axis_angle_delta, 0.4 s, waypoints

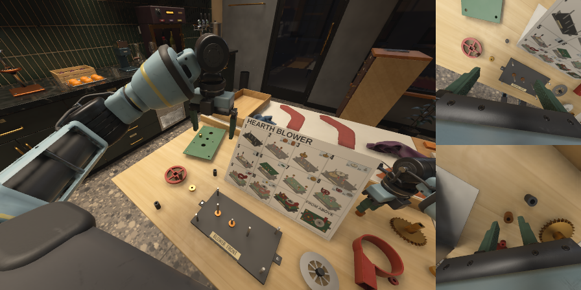R 608 -380 49, 0 0 -100, 49 -87 0, 38. L 529 179 296, 0 0 -100, 0 -100 0, 110. Base. Camera 184 30 560, 71 27 -65, 36 -93 0

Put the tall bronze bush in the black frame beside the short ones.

right position: -0.1 0.0 -3.3; rotation: -0.55 -0.84 0.01 0.3
left position: 0.0 0.0 0.0
base: 0.0 0.0 0.0
